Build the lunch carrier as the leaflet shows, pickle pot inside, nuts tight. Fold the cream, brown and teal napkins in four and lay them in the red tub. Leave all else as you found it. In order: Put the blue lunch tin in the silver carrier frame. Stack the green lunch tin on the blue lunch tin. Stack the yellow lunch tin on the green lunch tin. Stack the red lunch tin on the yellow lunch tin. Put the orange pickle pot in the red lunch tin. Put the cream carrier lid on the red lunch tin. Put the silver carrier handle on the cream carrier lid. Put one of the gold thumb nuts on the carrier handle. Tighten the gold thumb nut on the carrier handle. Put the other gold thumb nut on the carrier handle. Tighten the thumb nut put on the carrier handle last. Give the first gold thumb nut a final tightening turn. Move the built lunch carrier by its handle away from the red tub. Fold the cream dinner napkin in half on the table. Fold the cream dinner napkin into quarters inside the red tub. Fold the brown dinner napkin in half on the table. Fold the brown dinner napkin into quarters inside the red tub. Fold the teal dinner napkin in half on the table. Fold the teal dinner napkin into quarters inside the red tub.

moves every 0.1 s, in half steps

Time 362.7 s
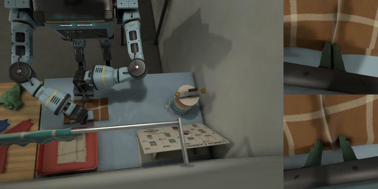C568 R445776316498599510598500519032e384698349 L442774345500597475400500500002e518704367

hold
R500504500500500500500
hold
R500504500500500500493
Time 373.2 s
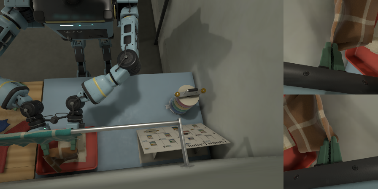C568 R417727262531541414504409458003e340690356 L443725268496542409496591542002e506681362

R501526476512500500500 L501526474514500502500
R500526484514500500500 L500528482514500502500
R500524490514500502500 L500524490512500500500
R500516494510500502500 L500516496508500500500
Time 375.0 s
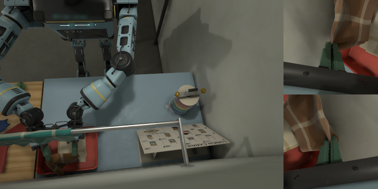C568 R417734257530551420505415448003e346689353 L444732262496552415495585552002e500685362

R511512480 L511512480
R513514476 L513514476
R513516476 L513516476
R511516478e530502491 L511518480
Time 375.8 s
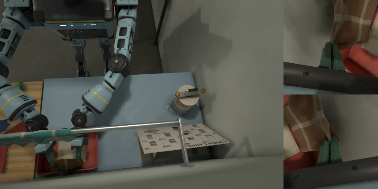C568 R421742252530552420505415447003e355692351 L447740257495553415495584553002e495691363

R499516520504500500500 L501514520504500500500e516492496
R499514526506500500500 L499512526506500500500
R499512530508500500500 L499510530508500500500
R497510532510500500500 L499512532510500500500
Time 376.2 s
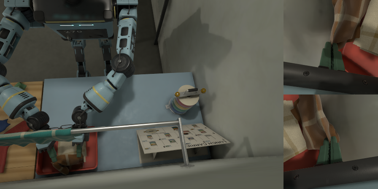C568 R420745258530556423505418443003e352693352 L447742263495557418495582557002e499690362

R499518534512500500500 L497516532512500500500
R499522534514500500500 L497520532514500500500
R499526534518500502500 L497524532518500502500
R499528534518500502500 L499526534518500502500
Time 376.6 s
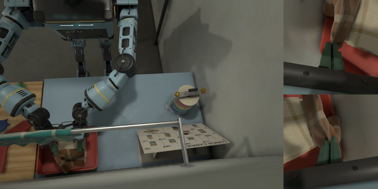C568 R420750265529565430506425434003e349692353 L446747270495566425494575566002e503689362

R499528534518500500500e496488500 L499526534518500500500
R499528534518498500500 L499526534518500500500
R497526532518498502500 L497524530518500502500
R497526532518500502500 L497524528518500502500
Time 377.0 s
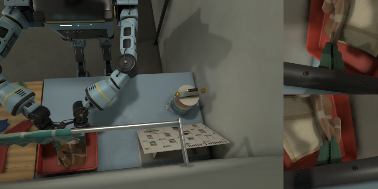C568 R419756273528574439507435425003e348690353 L446753277494575435493565576002e505690362

R499524528516500500500 L497522526516500500500
R499524526516500500500 L499522526516500500500e500500500
R499524526516500502500 L499522526516500500500e500500500
R501520526514500502500 L499520524514502502500e504502500
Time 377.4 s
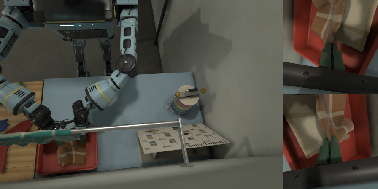C568 R419761278527581448508444417003e348690353 L445757282493582444492556583002e505690362

R499516520512500500500 L499516520512500502500e504506500
R500512514510500500500 L500510514508500500500e500504500
R500508508 L500506508
hold
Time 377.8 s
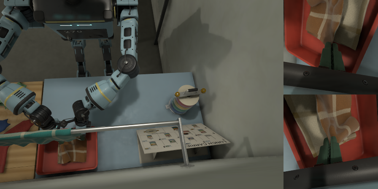C568 R419763281527584452508449415003e348690353 L445759285493585448492552585002e506691363

L500502500
hold
hold
R500498500500500500510 L500500500500500500510
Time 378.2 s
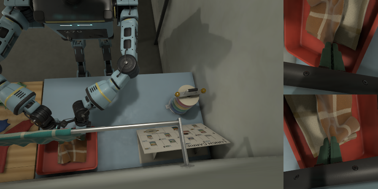C568 R419763281527584452508449415003e348690353 L445760285493585448492552585002e506691363

R500500500500500500505 L500500500500500500505
R498500502500500500512 L500500502500500500512
hold
R500500504500500500516 L502500504500500500510
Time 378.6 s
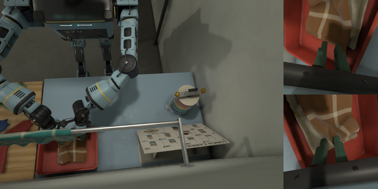C568 R419763281527584452508449415022e348690353 L445760285493585448492552585022e506691363

R502496508 L500496506
R500490510 L500490510
R498480512 L500480514
R500474518 L500472518
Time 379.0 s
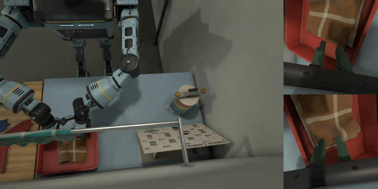C568 R419760284527584452508449415024e346689353 L445757288493585448492552585022e508690363

R497466520498500500500 L499466520
R493460522496500500500 L503460520498500500500
R491454522494500500500 L507454524494498498500
R485450524492502502500 L511450526492498498503
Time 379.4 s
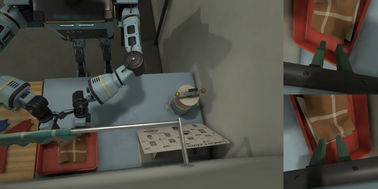C568 R417751289527582449508445417024e340685355 L446747293494583445492554583022e513684363

R481448524490502502500e466470517 L513448528490500498500e532458505
R475448525488502502505 L515446528486500498506
R465448525482502502500 L517448530482500498500
R457450525478504503504 L519452531480498497510
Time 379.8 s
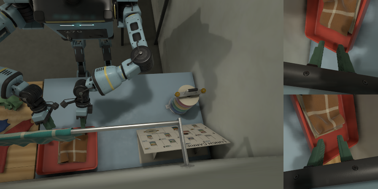C568 R412741293525577441507438422029e332680360 L449737299495578437493562578028e521676364

R451454525476506503500 L521454533476498497500
R453456525476504503500 L519456533476500497500
R461464519480504503500 L515464524480500497500
R472474513486502502500 L512476516486500500500
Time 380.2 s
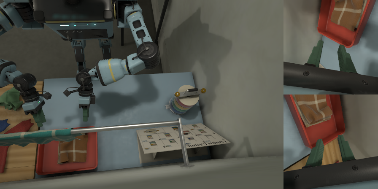C568 R402730299521565427506424435033e321679368 L454727306497565424494576565032e528671367

R484488506494502500500 L506488508
R496496502498500500503 L502496502498500500503
hold
hold
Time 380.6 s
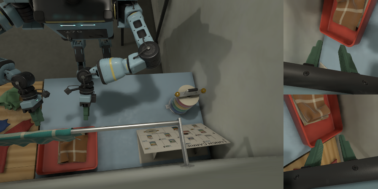C568 R400729299521563426506423436036e319679370 L454726307496564423494577564035e529671367

hold
hold
R510510486502500500494
R521520469506500500483
R533528451508500500500e545498461
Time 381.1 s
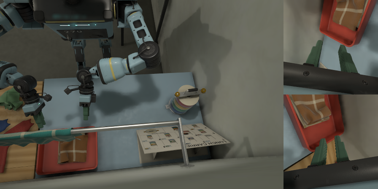C568 R403732295521566428506425434019e322680367 L454726307496564423494577564035e529671367

R542534441510500500490
R546538435512500502500
R546540435512500502493
R542540439510500500500
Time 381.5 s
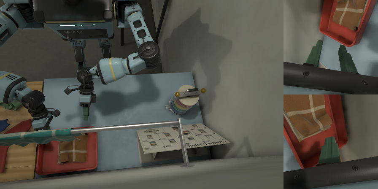C568 R413741281520572433507431428000e337681357 L454726307497564423494577564035e529671367

R534540445510500500500
R525540453510500500500
R517540460508500500500e549512481
R513540464508500500500
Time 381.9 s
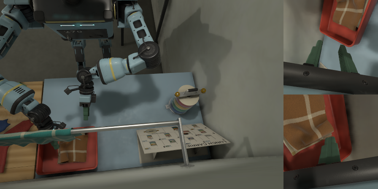C568 R418750271520576439507436423000e349685352 L454726307496564423494577564035e529671367

R511538466508500500500
R511540466508500500500
R511538466506500500500
R509538472506500500500
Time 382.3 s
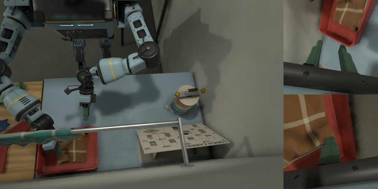C568 R421759264520580443508441420000e360690349 L454726307496564423494577564035e529671367

R505534478504502500500
R500530486502502500500
R496528494
R494526498
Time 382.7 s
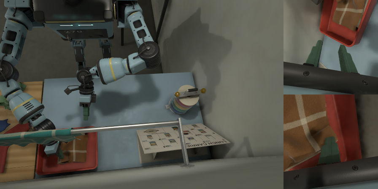C568 R421765261519581444507442419000e365695349 L454726307496564423494577564035e529671367

R494526500
R494524500
R494520500
R496516500
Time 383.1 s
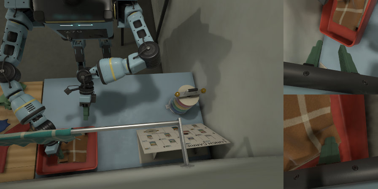C568 R420770261519581444507442419000e366698350 L454726307496564423494577564035e529671367

R498510500
R500498500502500500500
R500488502
R502476504504500500500
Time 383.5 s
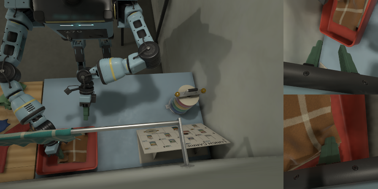C568 R420769261519582445507443418000e366698350 L454726307496564423494577564035e529671367

R502470508508500502500e496474496
R502466512512498502500e498470496 Le498492500
R502470516514498500500
R499478524520500501500
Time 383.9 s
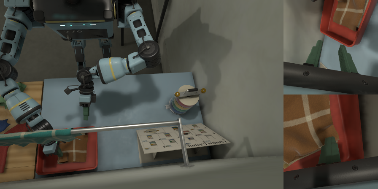C568 R420762264519586453508451413000e365693349 L454726307496564423494577564035e529670367

R501486534526500503500
R503488538530500503500
R501492538532500503500
R499496532526500503500
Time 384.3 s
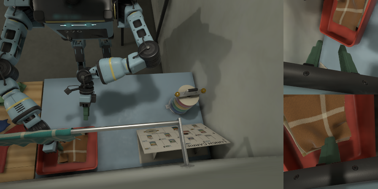C568 R420760272516595473509472404000e367691348 L454726307496564423494577564035e529670367

R501496524518500500500
R502498514
hold
hold
hold
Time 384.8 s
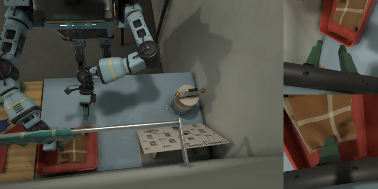C568 R420760275516596479509477403000e368691348 L454726307496564423494577564035e529670367

R500504502504500500500
R498512508508500500500
R498518512508500500500
R496524512508500500500
